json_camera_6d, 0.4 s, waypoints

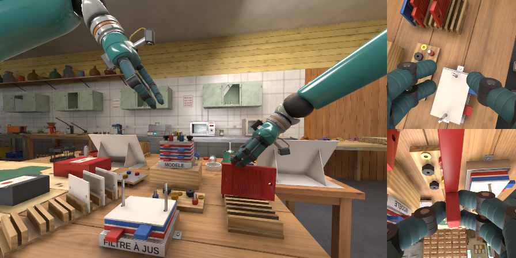R 136 96 406, -70 70 16, -19 4 -98, 5, tips 0 -10 143, 12 12 145, -12 12 145. L -96 -67 307, 51 83 21, 6 21 -98, 30, tips 0 24 146, 12 -23 147, -12 -23 147. Base. Head 1 1. Camera 293, 0 -100 -2
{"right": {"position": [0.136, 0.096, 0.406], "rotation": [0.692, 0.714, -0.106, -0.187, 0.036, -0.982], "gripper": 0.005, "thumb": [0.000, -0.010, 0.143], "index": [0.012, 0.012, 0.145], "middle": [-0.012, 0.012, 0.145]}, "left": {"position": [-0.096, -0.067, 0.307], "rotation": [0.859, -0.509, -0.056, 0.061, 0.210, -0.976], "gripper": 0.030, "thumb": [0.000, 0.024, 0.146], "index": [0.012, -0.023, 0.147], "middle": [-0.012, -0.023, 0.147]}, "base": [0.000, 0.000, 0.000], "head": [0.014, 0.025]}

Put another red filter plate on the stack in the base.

{"right": {"position": [0.135, 0.096, 0.407], "rotation": [0.694, 0.712, -0.108, -0.192, 0.038, -0.981], "gripper": 0.000, "thumb": [0.000, 0.019, 0.123], "index": [0.012, -0.013, 0.132], "middle": [-0.012, -0.013, 0.132]}, "left": {"position": [-0.098, -0.066, 0.307], "rotation": [0.855, -0.514, -0.068, 0.054, 0.220, -0.974], "gripper": 0.030, "thumb": [0.000, 0.024, 0.146], "index": [0.012, -0.023, 0.147], "middle": [-0.012, -0.023, 0.147]}, "base": [0.006, 0.057, -0.061], "head": [0.014, 0.025]}
